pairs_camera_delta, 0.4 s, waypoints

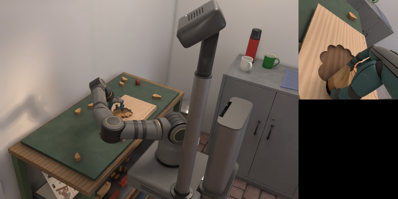R -170 65 1538, -7 85 53, 86 -22 46, 35, tips 13 7 105, 13 71 106, 6 37 54. Base. Camera 948, 7 -84 -53

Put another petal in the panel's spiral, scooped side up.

position x=-4 y=+9 z=+2 rotation rx=+0.0 ry=+0.0 rz=+0.1 grip=-15 thumb thumb_x=+0 thumb_y=+7 thumb_z=+0 index index_x=+0 index_y=-7 index_z=+0 middle middle_x=+0 middle_y=+0 middle_z=+0 | base forward=+0 left=+0 turn_left=+0.0
